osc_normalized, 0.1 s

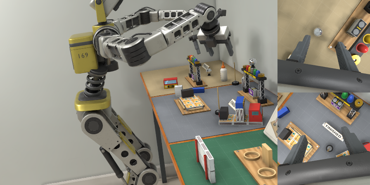R 486 -333 245, 37 44 -82, 77 -64 0, 71. L 561 242 144, 11 -29 -95, -93 -37 0, 54. Base. Camera 73 -1685 542, 5 96 -29, 99 -9 -14

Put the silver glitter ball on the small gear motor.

[0.000, 0.000, 0.000, 0.000, 0.000, 0.000, -0.28, 0.016, 0.011, -0.106, -0.066, -0.032, 0.030, 0.03, 0.000, 0.000, 0.000]
